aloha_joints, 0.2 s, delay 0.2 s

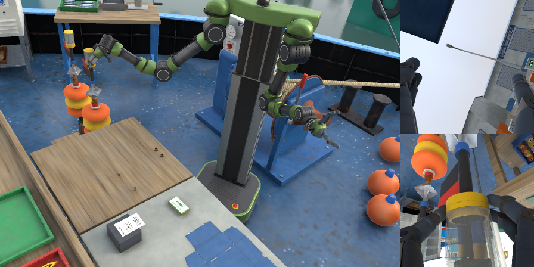R joints 61 39 82 -46 -93 -77, 335 -881 1153, 19 -59 -78, 96 28 2, 50, tips 0 -33 145, 12 34 146, -12 33 146. L joints 44 -20 141 1 -35 -1, 403 523 1298, 59 55 59, 43 40 -81, 126, tips 0 75 145, 12 -74 147, -12 -74 147. Torso joints 706. Base. Camera 1775 413 2178, -73 -28 -63, -43 90 10
[0.762, -0.354, 2.457, 0.017, -0.605, -0.015, 1.00, 0.000, 0.075, 0.145, 0.012, -0.074, 0.147, -0.012, -0.074, 0.147, 1.067, 0.687, 1.438, -0.804, -1.617, -1.345, 0.40, 0.000, -0.033, 0.145, 0.012, 0.034, 0.146, -0.012, 0.033, 0.146, 0.706, 0.000, 0.000, 0.000]

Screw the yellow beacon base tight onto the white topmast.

[0.767, -0.355, 2.458, 0.026, -0.605, -0.021, 1.00, 0.000, 0.075, 0.145, 0.012, -0.074, 0.147, -0.012, -0.074, 0.147, 0.991, 0.855, 1.129, -0.990, -1.919, -0.922, 0.43, 0.000, -0.036, 0.145, 0.012, 0.037, 0.147, -0.012, 0.035, 0.147, 0.706, 0.000, 0.000, 0.000]
